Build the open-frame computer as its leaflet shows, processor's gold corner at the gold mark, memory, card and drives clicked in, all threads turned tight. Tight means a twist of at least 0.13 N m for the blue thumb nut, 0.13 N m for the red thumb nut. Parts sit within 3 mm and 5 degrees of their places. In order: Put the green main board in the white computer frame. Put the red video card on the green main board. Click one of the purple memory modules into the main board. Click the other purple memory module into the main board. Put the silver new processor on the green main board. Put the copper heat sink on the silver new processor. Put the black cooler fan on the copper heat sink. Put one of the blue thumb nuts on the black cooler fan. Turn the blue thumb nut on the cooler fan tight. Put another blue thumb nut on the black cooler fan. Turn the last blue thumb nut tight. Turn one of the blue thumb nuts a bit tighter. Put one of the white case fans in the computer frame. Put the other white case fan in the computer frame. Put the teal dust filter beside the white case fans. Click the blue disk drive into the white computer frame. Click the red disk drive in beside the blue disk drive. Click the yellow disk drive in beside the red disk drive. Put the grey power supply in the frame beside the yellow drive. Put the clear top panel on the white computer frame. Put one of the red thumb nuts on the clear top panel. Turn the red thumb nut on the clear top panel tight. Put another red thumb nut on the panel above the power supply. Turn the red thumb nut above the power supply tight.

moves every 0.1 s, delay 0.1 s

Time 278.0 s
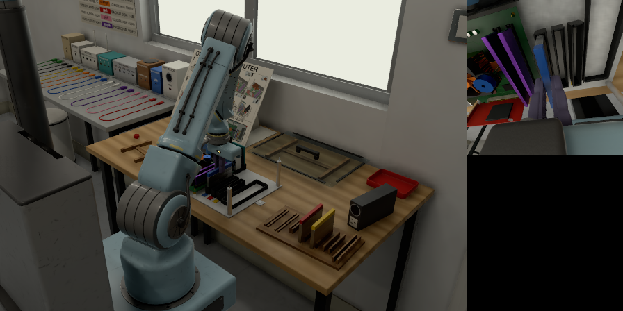C527 R490666550500600501572500431008e497553497

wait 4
R500500500500500500500
hold
hold
hold
R500500500500500500510
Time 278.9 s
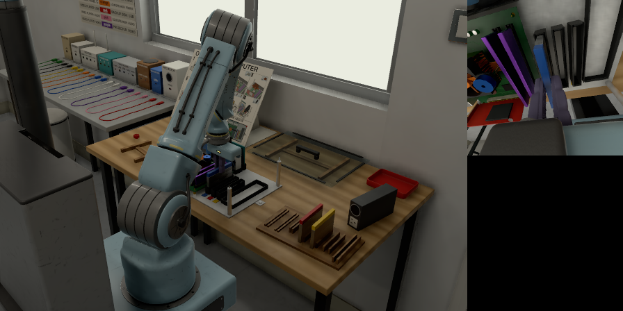C527 R490666550500600501572500431008e497553497

R500500500500500500506
hold
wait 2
R500500500
R500500501500500501500
R500494501
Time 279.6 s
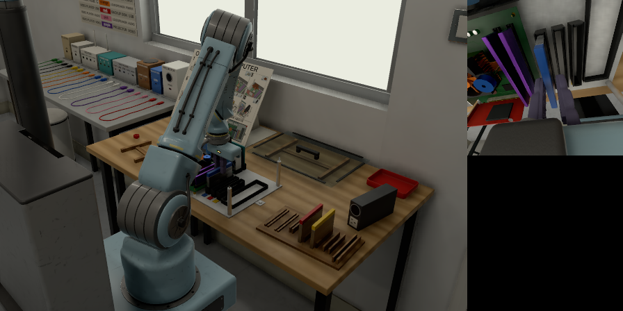C527 R490666550500600501572501431015e497553497

R500486500
R506480493
R517478483
R529482472
R537489464500499500503
